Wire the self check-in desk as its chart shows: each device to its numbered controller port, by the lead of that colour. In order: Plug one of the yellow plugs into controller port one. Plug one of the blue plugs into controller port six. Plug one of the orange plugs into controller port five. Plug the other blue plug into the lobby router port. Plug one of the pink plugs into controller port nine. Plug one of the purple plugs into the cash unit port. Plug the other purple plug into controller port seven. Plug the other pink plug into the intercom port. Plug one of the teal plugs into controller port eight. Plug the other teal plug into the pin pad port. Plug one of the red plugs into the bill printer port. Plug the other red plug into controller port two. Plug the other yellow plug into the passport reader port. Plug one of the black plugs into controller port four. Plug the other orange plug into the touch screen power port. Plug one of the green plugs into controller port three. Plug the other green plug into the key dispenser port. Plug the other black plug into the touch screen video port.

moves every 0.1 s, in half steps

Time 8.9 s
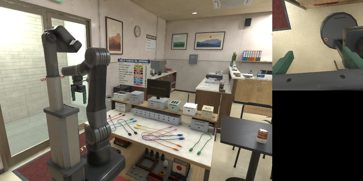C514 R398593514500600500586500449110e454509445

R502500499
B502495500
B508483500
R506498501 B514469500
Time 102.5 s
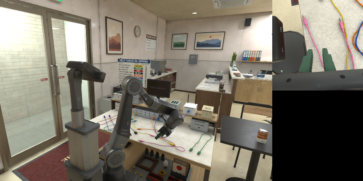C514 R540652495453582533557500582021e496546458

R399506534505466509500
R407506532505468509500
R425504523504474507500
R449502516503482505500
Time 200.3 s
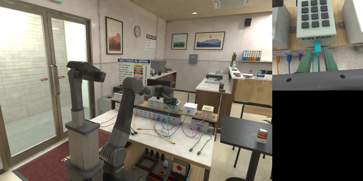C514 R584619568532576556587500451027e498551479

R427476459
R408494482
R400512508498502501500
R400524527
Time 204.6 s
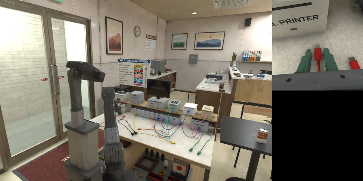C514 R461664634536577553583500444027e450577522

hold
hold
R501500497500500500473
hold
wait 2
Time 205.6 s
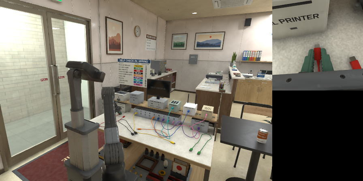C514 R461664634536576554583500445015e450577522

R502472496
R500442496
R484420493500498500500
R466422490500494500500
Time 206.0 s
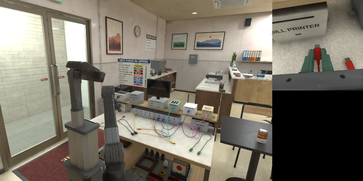C514 R460655633536577554584500445015e450573519

R447448489500492500500
R440482493500490500500
R465514511
R499530526
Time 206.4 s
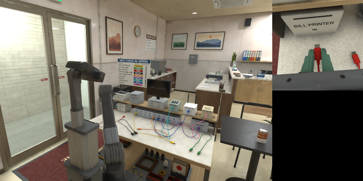C514 R449649633533576556587499450015e447572517

R517536532
R516526528501498502500
R510514513
hold
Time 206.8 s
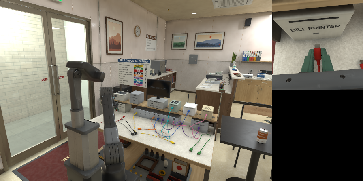C514 R452656639532577556587500451015e447577522

hold
hold
R506498510
R511496519
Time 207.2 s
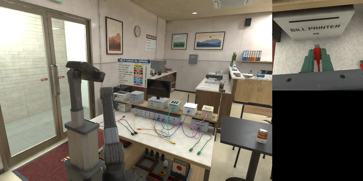C514 R453656640531577556587500451015e447578523

R515498521
R514496520
R511498519
R510498517
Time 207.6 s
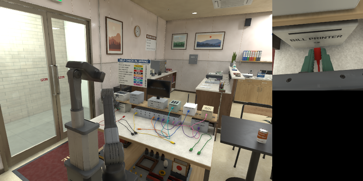C514 R455656645531577556587500451015e448581526

R512500516
R513502518
hold
R507502512
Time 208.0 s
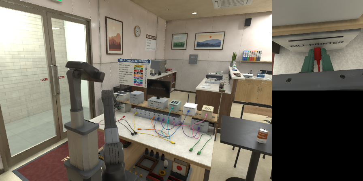C514 R457656647532577555587500450015e449584528

hold
hold
R503500501
R500498496
hold
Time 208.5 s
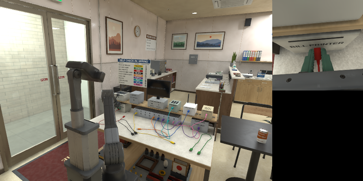C514 R457656648532577556587500451015e449583528

R500498496
hold
hold
R500498496500500500512
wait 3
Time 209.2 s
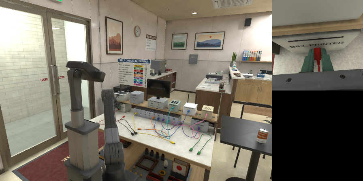C514 R457656648532576556587500451016e449583528

hold
R501496497
R497486490
R488470475
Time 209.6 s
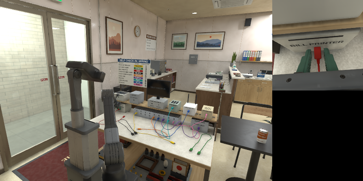C514 R456655647532577556587500451027e449582527

R482456457
R482450446
R496460435500496500500
R517480427500492500500
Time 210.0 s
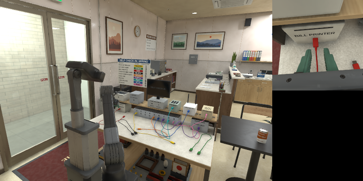C514 R453646636531576557588500452027e449572517

R537500425500492500500
R551516428498490501500
R556526434498490501500
R555528440500490500500
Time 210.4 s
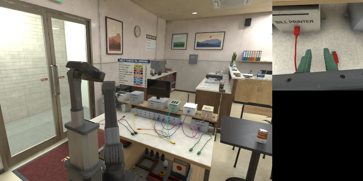C514 R463649621527577558591500458027e456562506

R547524449500490500500
R535516461
R520510474500496500500
hold
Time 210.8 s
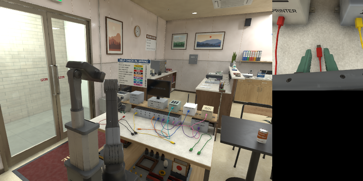C514 R471653613523576560593500463027e460558501

hold
hold
hold
R506514506
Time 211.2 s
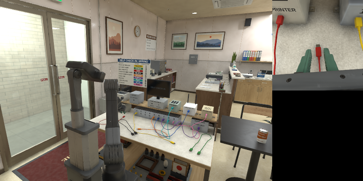C514 R471653613523576560593500464027e460558501

R508530514
R509538516
R506534510
R504530502500498500500
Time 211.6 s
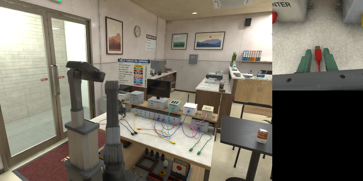C514 R472662616523577560593500464027e460562507

R502526499
R501514497
R501504497
hold
R501500497500500500473
hold
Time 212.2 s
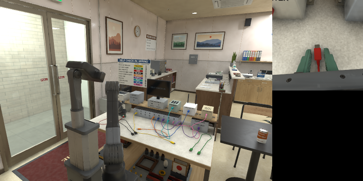C514 R472664616523577560593500464027e461563509

hold
hold
hold
hold
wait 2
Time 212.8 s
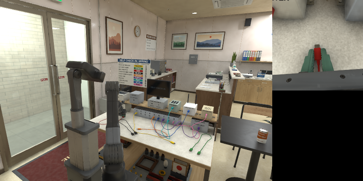C514 R472664616523577560593500464015e461563509

R503470498
R509440495500502500500
R523422484500504500500
R541426471500506500500
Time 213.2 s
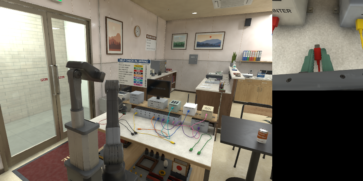C514 R474654615524577560593500463015e462559503

R564446460500508500500
R580470451500510500500
R589486446500512500500
R589490446500512500500
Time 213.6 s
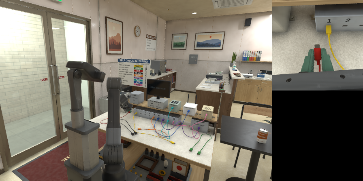C514 R490647605527577558590500457015e468554494

R587500458499512498500
R580512474499510498500
R561526501500506500500
R541534522
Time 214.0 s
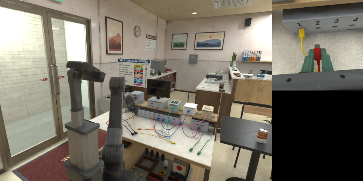C514 R507649600531577556587500451015e473553493

R524534530
R517528525
R509514516
hold
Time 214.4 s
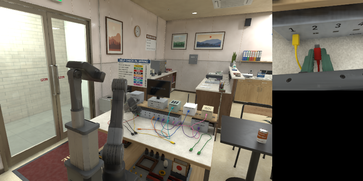C514 R511656606531577556587500451015e475558501

hold
hold
hold
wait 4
R504500507
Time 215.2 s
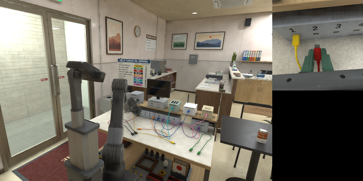C514 R511656606531577556587500451015e475558501

R510500517
R513498522
R512498521
R511498519
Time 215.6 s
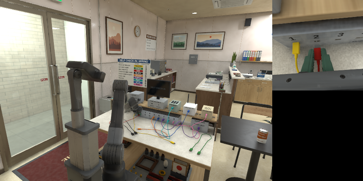C514 R514656611531577556587500451015e476560504

R512498516
R512500516
R510504517
R508504514
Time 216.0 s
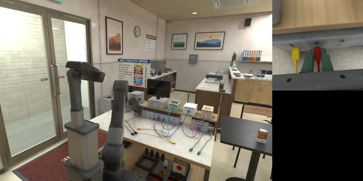C514 R515656614531577555587500451015e477561507

R507504512502500499500
hold
hold
R500502500
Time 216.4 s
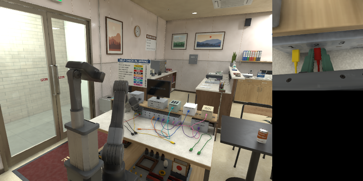C514 R516656614532577556587500450015e477562508

R497500495
hold
R499498494
hold
hold
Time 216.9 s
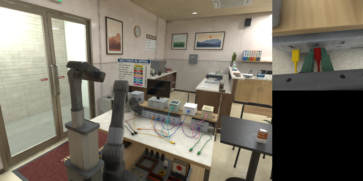C514 R516656614532576556587500451015e477561507

R497498495500500500512
hold
hold
R499498494498500501500
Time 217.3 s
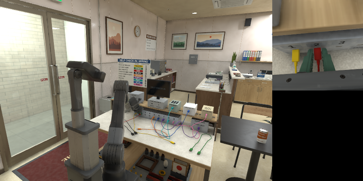C514 R515656614532576556587500451027e477561507

hold
hold
R493488488
R483466471
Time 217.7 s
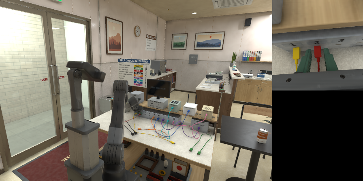C514 R514654612532577556587500451027e476561506

R480448449500504500500
R483442431500510500500
R500454421500518500500
R524474419500528500500
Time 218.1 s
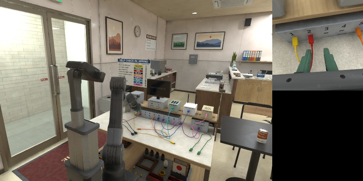C514 R513644597537577552582500442027e474553492

R541492420500536500500
R546502424500538500500
R550506427500538500500
R550508427500538500500
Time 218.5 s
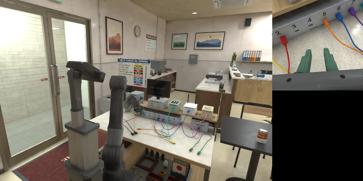C514 R523644581550577540562500422027e475550485

R549506425499538498500
R549506425499538498500
R548508428500540500500
R547508426500540500500
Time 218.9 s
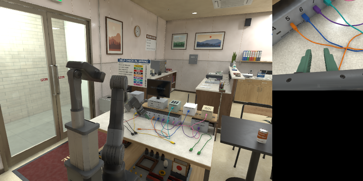C514 R533646566560577524537500407027e476549481

R547506426500538500500
R547506426500538500500
R547508426499538498500
R544508425497538499500
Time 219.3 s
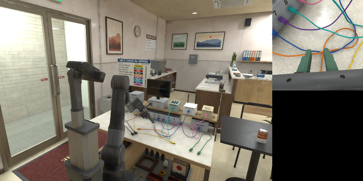C514 R544648550564576506510500400027e479548479

R544508425498538501500
R544506425500538500500
R544506425500538500500
R543506426499540498500
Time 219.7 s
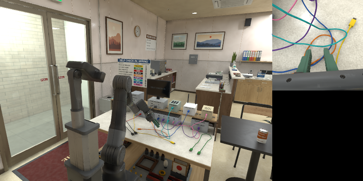C514 R553650534563577488481500402027e482548478

R543508426499540498500
R544508428500538500500
R541506427500538500500
R541506427499538498500
